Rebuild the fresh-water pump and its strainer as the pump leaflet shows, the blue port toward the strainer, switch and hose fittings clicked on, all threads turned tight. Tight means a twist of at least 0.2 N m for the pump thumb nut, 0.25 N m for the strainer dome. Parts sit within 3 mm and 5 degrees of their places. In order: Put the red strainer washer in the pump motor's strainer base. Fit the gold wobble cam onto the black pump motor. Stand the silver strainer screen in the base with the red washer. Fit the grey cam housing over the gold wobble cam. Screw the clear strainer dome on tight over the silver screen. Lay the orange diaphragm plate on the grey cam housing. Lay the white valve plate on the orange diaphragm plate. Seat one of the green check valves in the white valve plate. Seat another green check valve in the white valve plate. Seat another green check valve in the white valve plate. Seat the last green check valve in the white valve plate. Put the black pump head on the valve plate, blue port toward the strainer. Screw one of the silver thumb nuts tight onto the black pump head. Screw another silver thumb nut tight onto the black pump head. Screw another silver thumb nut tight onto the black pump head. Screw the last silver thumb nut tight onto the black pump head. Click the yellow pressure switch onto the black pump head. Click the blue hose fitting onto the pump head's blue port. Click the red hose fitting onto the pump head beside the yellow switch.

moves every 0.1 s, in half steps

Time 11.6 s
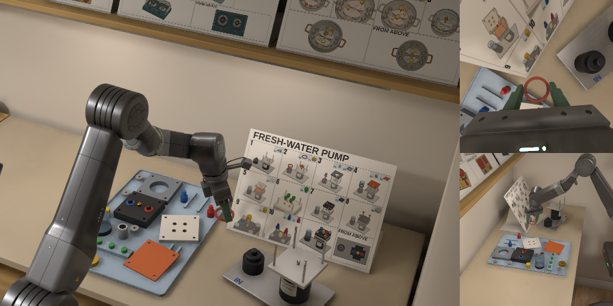C534 R507780594523597507523501403053e446666537

R553478407500500492500
R555478407500500492500
R555480407500500494500
R555482409500500494500
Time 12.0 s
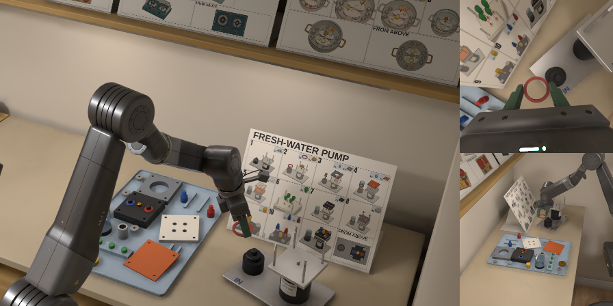C534 R519776575528596507524501403053e450660526

R547494421
R535508439499500496500
R519518468
R503522488
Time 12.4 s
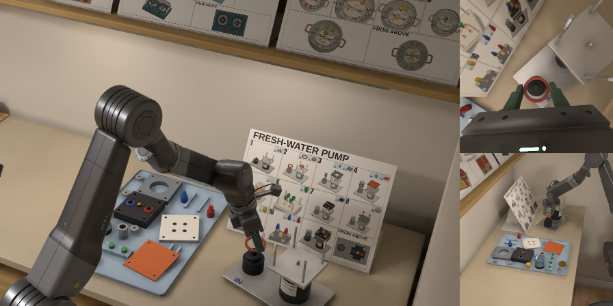C534 R526778564530595507524500403053e454658521

R496516499
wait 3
R499498498
hold
hold
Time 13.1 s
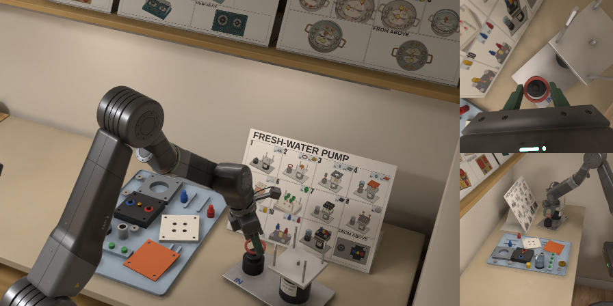C534 R526780564530595507523500403053e455659522

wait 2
R498500499
R496504499
R496508499
R496510499
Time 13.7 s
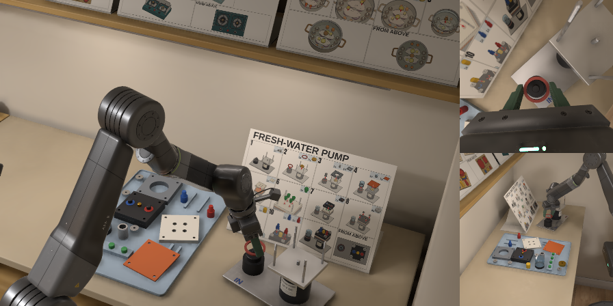C534 R526781564530595507523500403053e455660522

R498510499
R498508499
R498508499
R496510499
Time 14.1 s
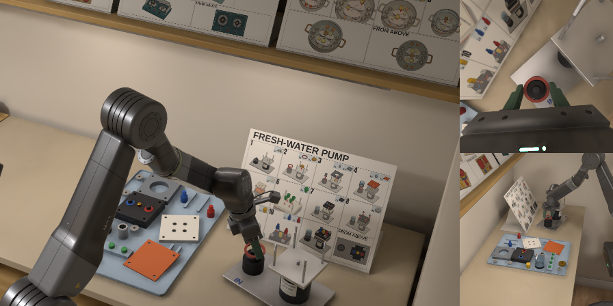C534 R526784565530595507523500403053e456661524

R496510499
R496508499
R497508497
R497510497
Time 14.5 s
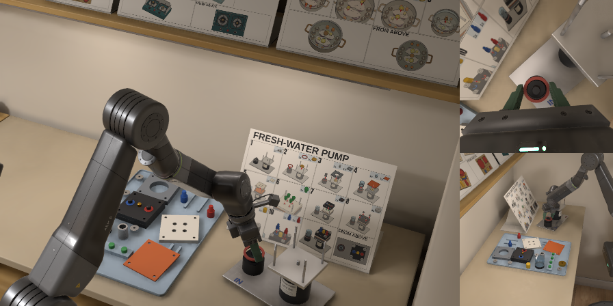C534 R526786564530595507523500403053e457662525

R498510499
R498508499
R498508499
R499510498
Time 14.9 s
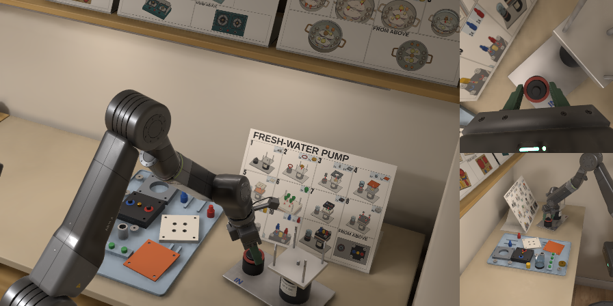C534 R526789565530595507523500403053e458663526

R499508498
hold
hold
R498498499500500500512
hold
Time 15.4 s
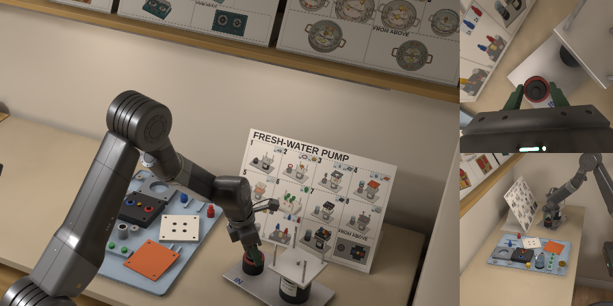C534 R526789565530595507523500403053e458664526

hold
hold
hold
hold
R497486497
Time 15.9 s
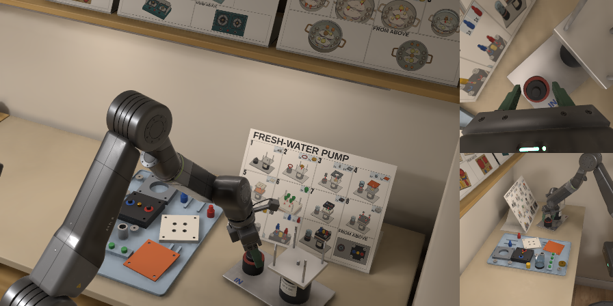C534 R526789565530595507523500403065e458664526

R498462499
R492438500500500500489
R484422500
R457436499499494502500
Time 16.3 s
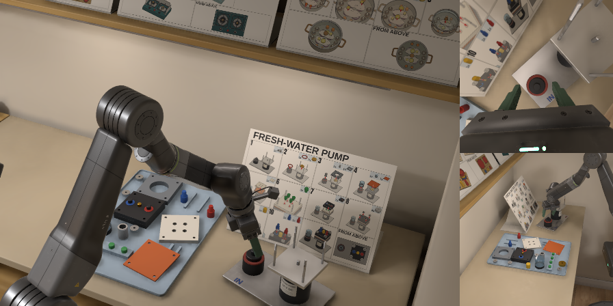C534 R524778565530595507524500403065e453658521

R421476500498484506500
R394506501497476510500
R385516503497476510500
R385514503497476510500
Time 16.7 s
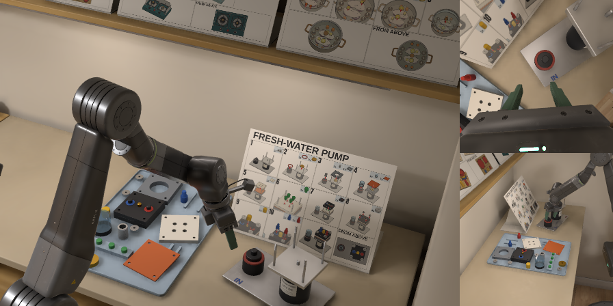C534 R505776565524597510538500407054e443653518

R385516503496478509500
R386514501496478509500
R386514501496476509500
R388514502496476509500
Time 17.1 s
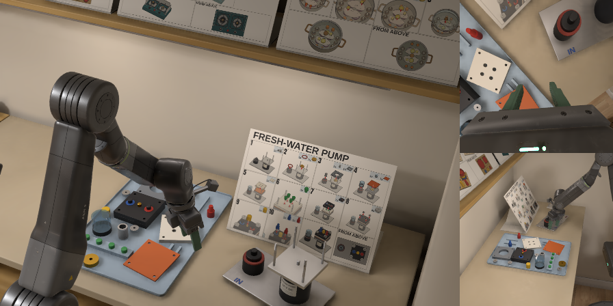C534 R480780566516598510553500415054e433650518

R388516502496478509500
R386516501496478509500
R386514501494476509500
R388514502494476509500
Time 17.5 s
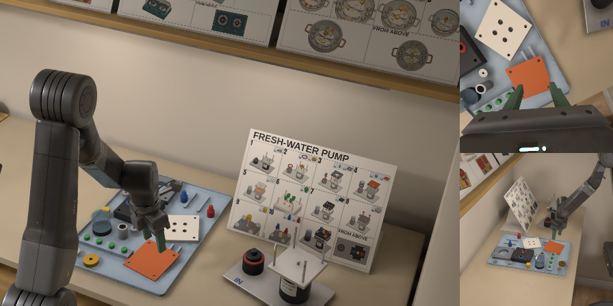C534 R456783566509599508567500425054e423648519

R388514502494478509500
R386516501494478507500
R388516502492476506500
R392518501492476508500
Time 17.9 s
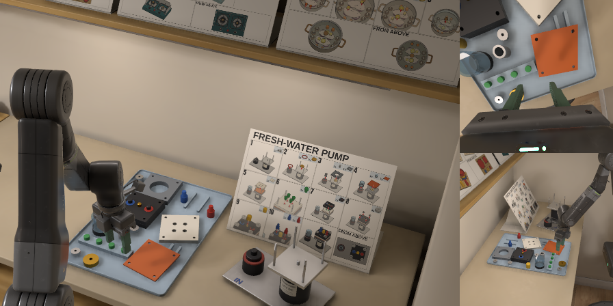C534 R432787567504600504578499438054e413649521

R402522501494478509500
R425526501495484505500
R457528499497492503500
R482522499
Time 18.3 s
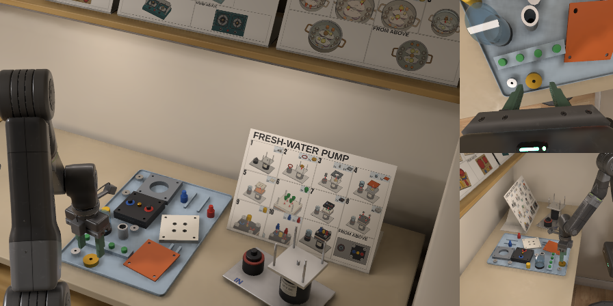C534 R416792567501600500585499448054e405651526

R494510498
hold
hold
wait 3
R502500501
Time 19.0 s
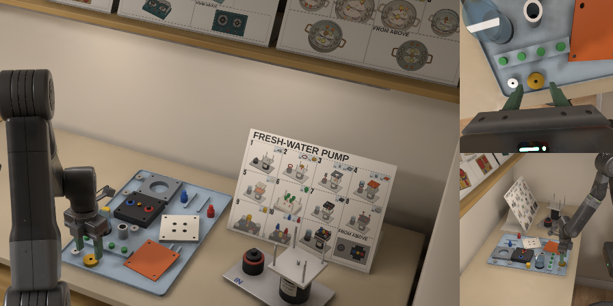C534 R415793567500600500585500448054e404652527

hold
hold
hold
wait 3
R500516500
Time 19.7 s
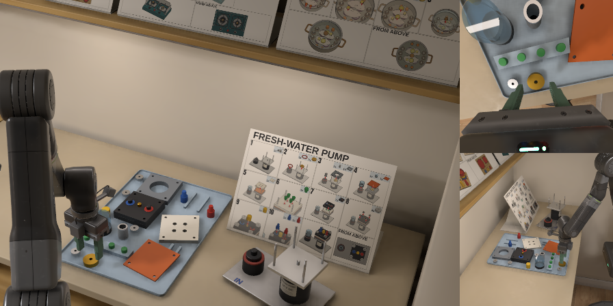C534 R416794567500600500585500448054e404652527

R500532500
R500536500
R500528500
R501516498
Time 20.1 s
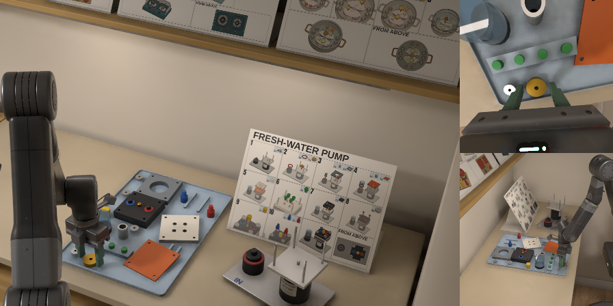C534 R415801568500600500585500448054e404657534

R501504498500500500472
R501500498
hold
hold
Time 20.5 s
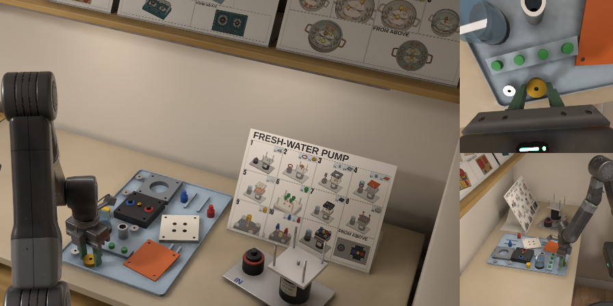C534 R415801568500600500585500448040e403657534

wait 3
R501490498
R505478497
R522462493
R544448489
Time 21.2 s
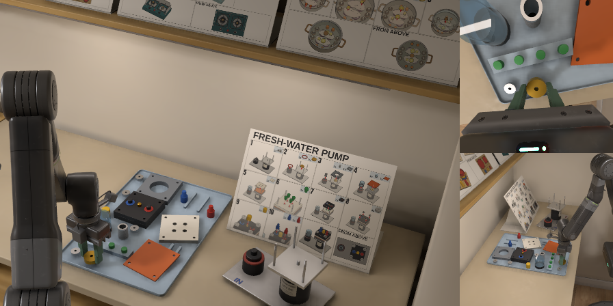C534 R417797568500600500585500448040e405654530

R571446483
R589452482
R598458480
R600460481
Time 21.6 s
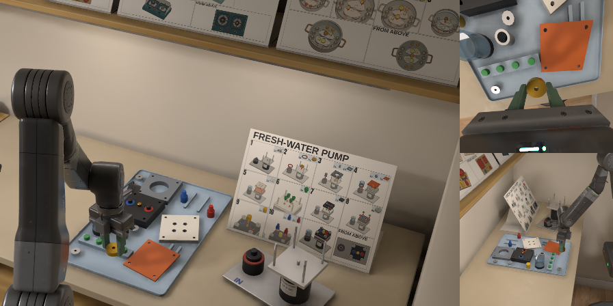C534 R435787564499600500585501448040e415649521

R601460479501500498500
R601460479
R602460481
R602460481
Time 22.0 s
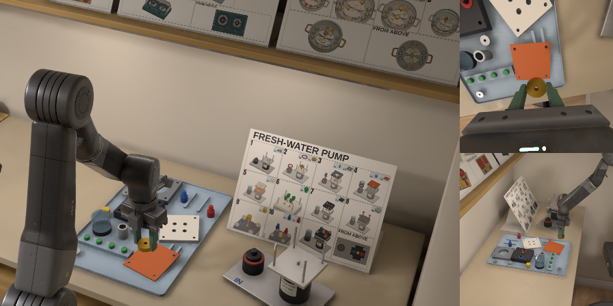C534 R457778560499600500585501448040e425646513

R600460481
R600460481
R600460481
R600460481
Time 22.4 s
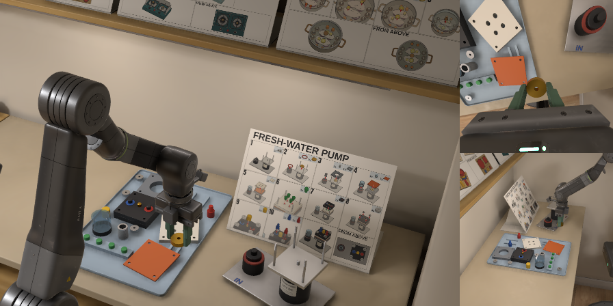C534 R478770556499600500585501448040e433646509

R600460481
R598460480
R598460480
R598460480
